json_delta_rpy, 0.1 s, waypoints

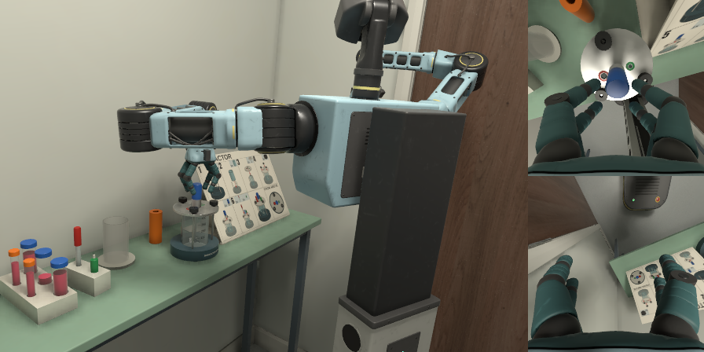R 367 -301 411, 0 0 -100, 0 100 0, 112, tips 19 -66 131, 19 66 131, -19 66 131, -19 -66 131. L 428 246 212, 0 0 -100, 9 -100 0, 40, tips 19 28 131, 19 -28 131, -19 -28 131, -19 28 131. Base. Camera -627 680 546, 82 -51 -24, -51 -86 8

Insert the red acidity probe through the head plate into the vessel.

{"right": {"position": {"x": -0.5, "y": -0.8, "z": -0.2}, "rotation": {"roll": 0.0, "pitch": -0.1, "yaw": 0.0}}, "left": {"position": {"x": -1.5, "y": 4.4, "z": 47.0}, "rotation": {"roll": 0.2, "pitch": 0.2, "yaw": -0.3}, "grip": 0.25, "thumb": {"thumb_x": 0.0, "thumb_y": -7.2, "thumb_z": -1.0}, "index": {"index_x": 0.0, "index_y": 10.4, "index_z": -2.0}, "middle": {"middle_x": 0.0, "middle_y": 9.4, "middle_z": -2.0}, "ring": {"ring_x": 0.0, "ring_y": -9.4, "ring_z": -2.0}}, "base": {"forward": 0.2, "left": -0.6, "turn_left": 0.0}}
